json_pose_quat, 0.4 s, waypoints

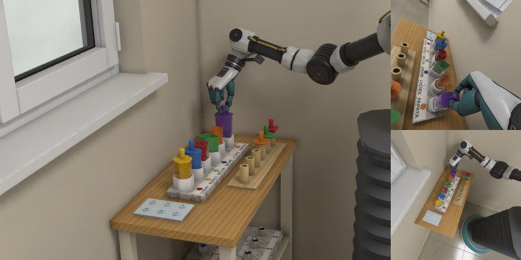R 551 -483 151, 0 1 -100, 72 69 1, 4, tips 15 33 125, 16 58 126, 7 45 65, -10 42 58, -22 41 52. Base. Camera 302 1498 809, 16 -93 -34, -99 -16 -5
{"arm": {"position": [0.551, -0.483, 0.151], "rotation": [0.000, 0.393, 0.920, 0.003], "gripper": 0.004, "thumb": [0.015, 0.033, 0.125], "index": [0.016, 0.058, 0.126], "middle": [0.007, 0.045, 0.065], "ring": [-0.010, 0.042, 0.058], "little": [-0.022, 0.041, 0.052]}, "base": [0.000, 0.000, 0.000]}

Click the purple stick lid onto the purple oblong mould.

{"arm": {"position": [0.551, -0.483, 0.134], "rotation": [-0.001, 0.393, 0.920, 0.003], "gripper": 0.000, "thumb": [0.016, 0.041, 0.122], "index": [0.017, 0.050, 0.124], "middle": [0.007, 0.045, 0.064], "ring": [-0.010, 0.041, 0.058], "little": [-0.021, 0.041, 0.052]}}
